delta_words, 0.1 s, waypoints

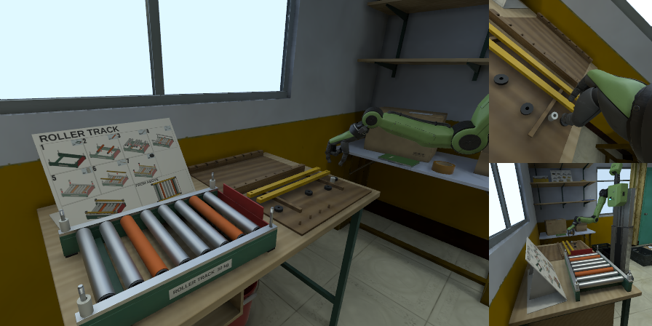R 389 338 995, 0 100 0, -75 0 67, 18, tips 15 24 124, 16 70 126, 6 44 75, -10 40 66. Base. Camera 445, 1 34 94, 100 -4 0

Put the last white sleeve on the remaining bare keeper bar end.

R right 3 down 39 near 3 ccw 1 close 1t500500500i500500500m500500500r500500500 B500500500
